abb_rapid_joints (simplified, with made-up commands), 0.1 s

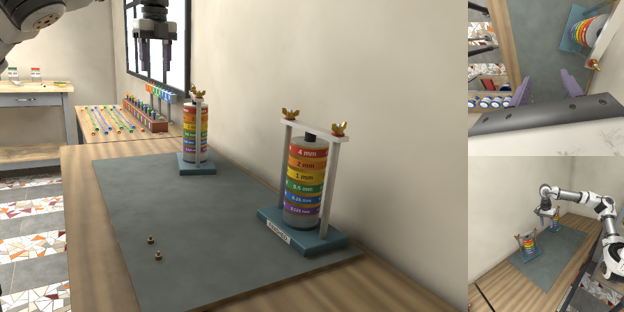R joints 48 118 -71 98 -59 103 120, 683 65 1208, 0 0 -100, 88 47 0, 58. Torso joints 674. Base. Camera 698 -916 1264, 21 93 -30, 98 -20 5
MoveAbsJ [48.5,117.8,-70.7,98.1,-59.2,103.0,119.6], v10, fine, tool0;
g_MoveTo 58.0;
Set_torso [674.4];
Set_base [0.0,0.0,0.0];

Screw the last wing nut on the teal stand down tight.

MoveAbsJ [48.7,117.6,-70.6,98.1,-59.1,102.8,119.5], v10, fine, tool0;
g_MoveTo 60.9;
